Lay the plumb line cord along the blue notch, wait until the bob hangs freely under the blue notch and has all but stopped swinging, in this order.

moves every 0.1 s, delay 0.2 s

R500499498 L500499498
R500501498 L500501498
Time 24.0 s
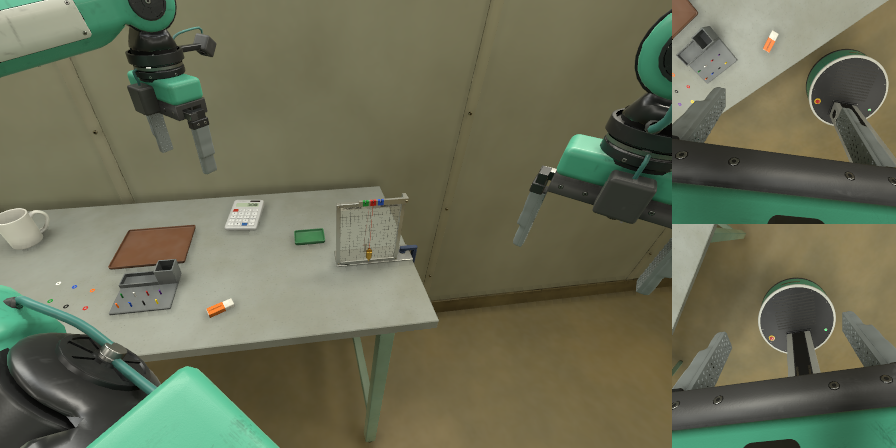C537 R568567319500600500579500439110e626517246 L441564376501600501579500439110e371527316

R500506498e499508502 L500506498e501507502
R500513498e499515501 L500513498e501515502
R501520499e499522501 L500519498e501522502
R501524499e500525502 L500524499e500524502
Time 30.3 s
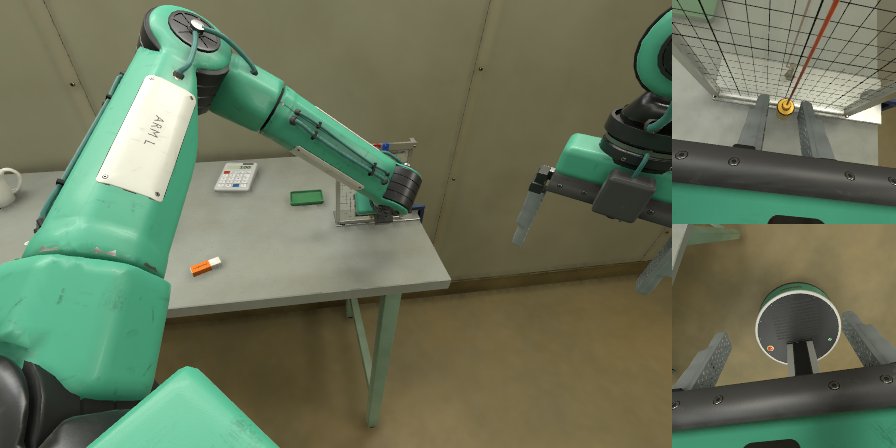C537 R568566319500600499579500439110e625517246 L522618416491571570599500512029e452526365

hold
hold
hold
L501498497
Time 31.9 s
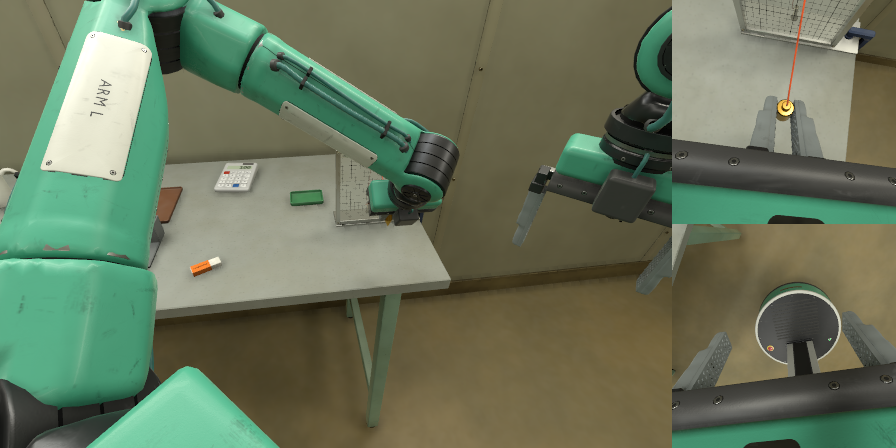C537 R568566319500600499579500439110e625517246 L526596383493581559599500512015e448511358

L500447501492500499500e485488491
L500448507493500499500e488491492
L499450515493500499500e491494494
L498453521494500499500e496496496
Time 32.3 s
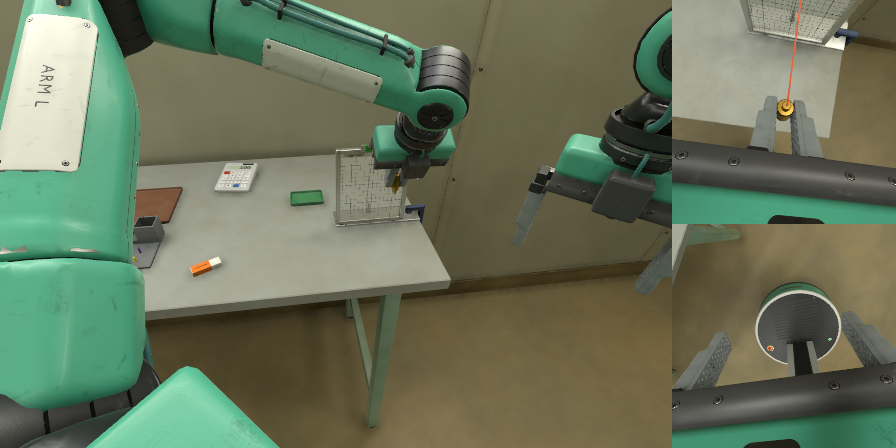C537 R568567319500600499579500439110e625517246 L526575381494587549599500512015e440506353

L500456527494500499500e502497499
L504461531494500499500
L511470532495500500500
L518479530497500500500
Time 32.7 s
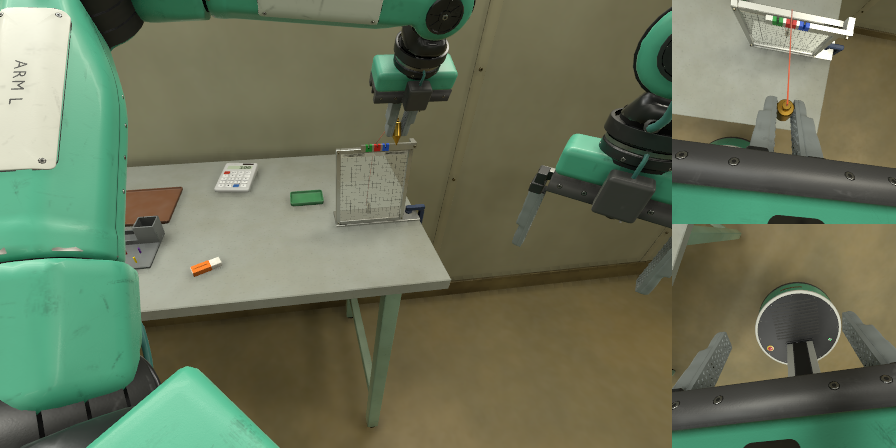C537 R568566319500600499579500439110e625517246 L526556391495592539599500512015e437503351

L519486523
L515491515
L508495507
L503497501
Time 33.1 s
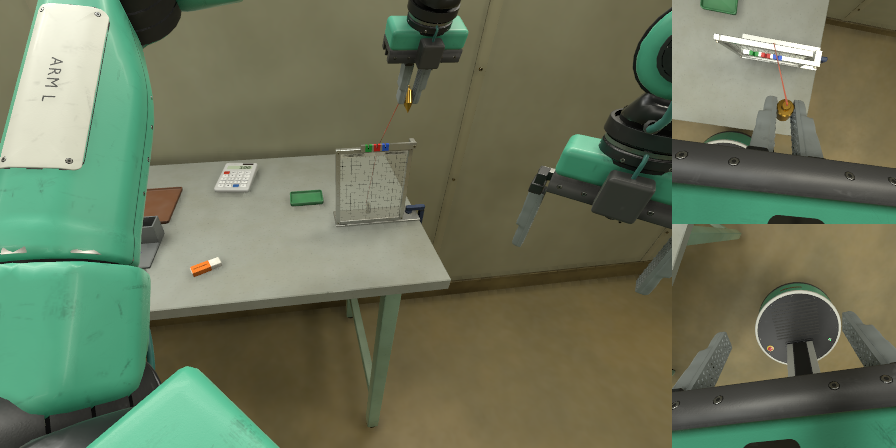C537 R568567319500600499579500439110e625517246 L532548403495594535599500512015e447503352

hold
hold
hold
hold
hold
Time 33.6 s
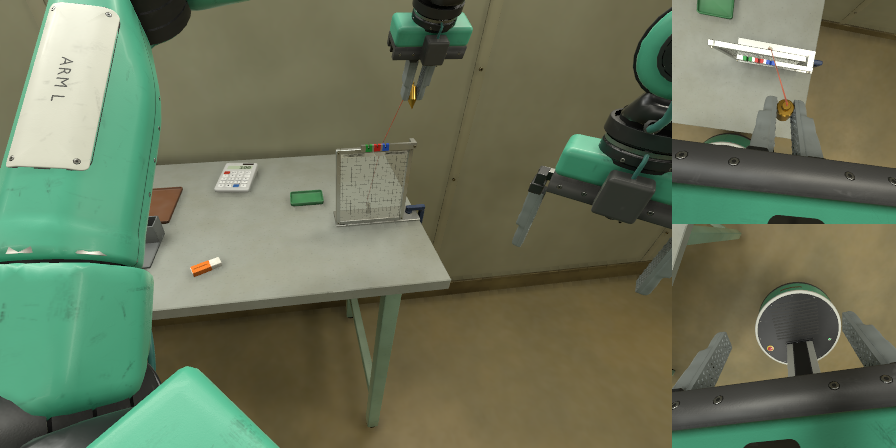C537 R568567319500600499579500439110e625517246 L534548405496593536599500512015e449503352

L501498497
hold
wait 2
L500502489
L500508480501500500500
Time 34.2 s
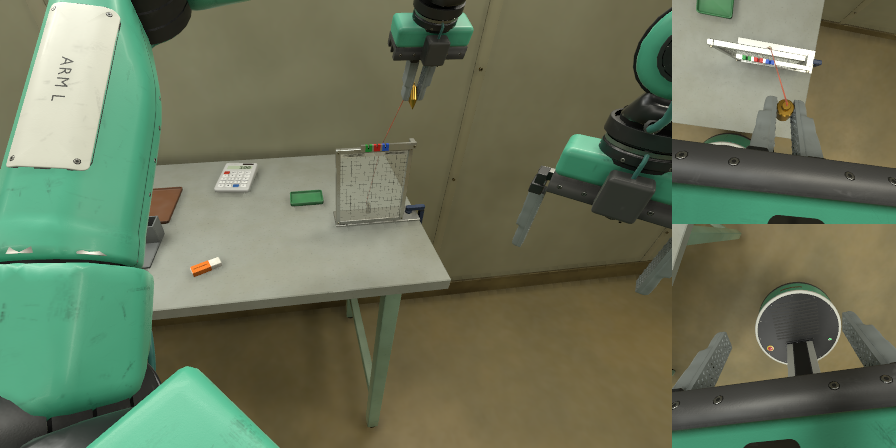C537 R568567319500600499579500439110e625517246 L534548404496593536599500512015e450502352

L499515471503500500500
L498521467504500501500e492503501
L498526467505500501500e494512508
L500530471505500501500e498515510
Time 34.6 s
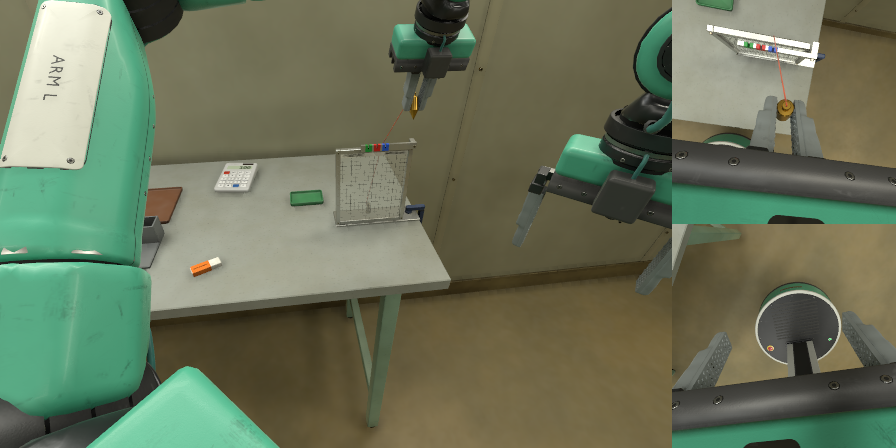C537 R568567319500600499579500439110e625517246 L534552398496593537599500512015e447502351

L501533476505500501500e503510507
L501535479505500501500e506507505
L500539482506500501500e508507506
L498544486506500501500e510509507
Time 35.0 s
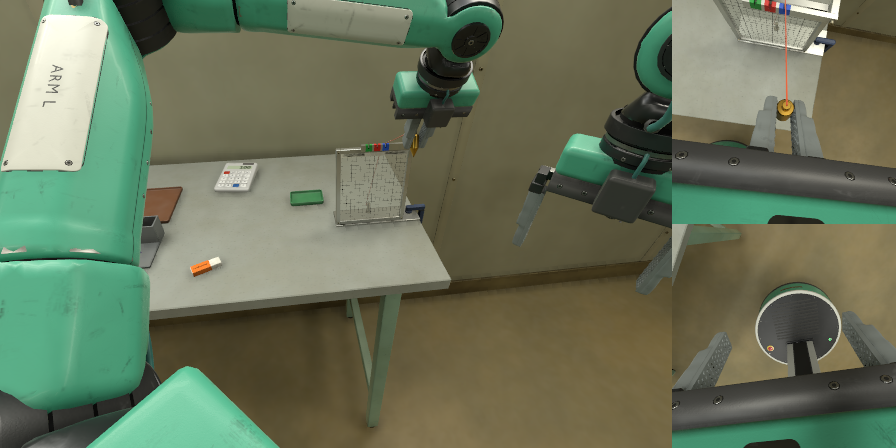C537 R568566319500600499579500439110e625517246 L534564386494589544599500512015e445506354

L496549493507500501500e512513509
L496551501508500501500
L495550510508500501500
L494548517508500501500
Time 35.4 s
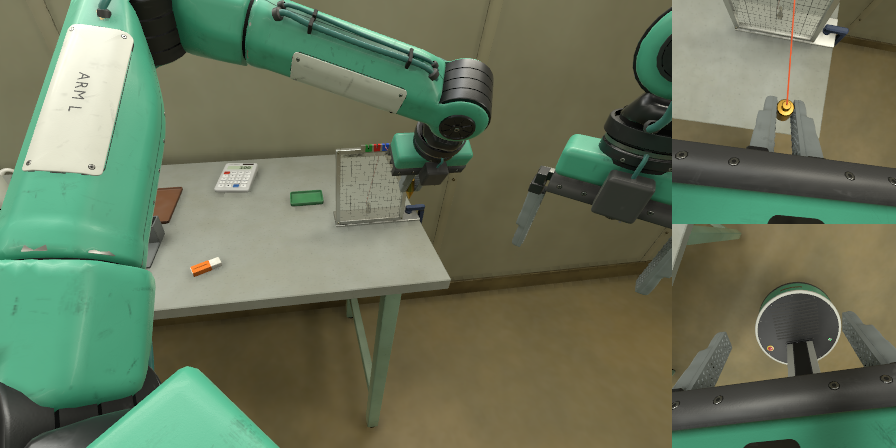C537 R568567319500600499579500439110e625517246 L533583382493585552599500512015e448509357

L493545524508501500500
L494540531508501500500e510525512
L494534538508500501500e509525511
L494528541508500501500e509522509
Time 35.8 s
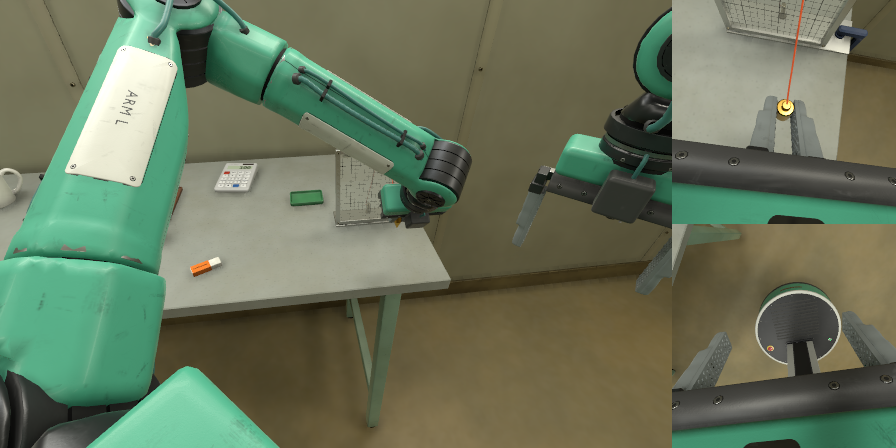C537 R568567319500600499579500439110e625517246 L531604389492578562599500512015e454517361

L494519539506500501500e504518507
L495511534503500500500
L495505527
L496502521
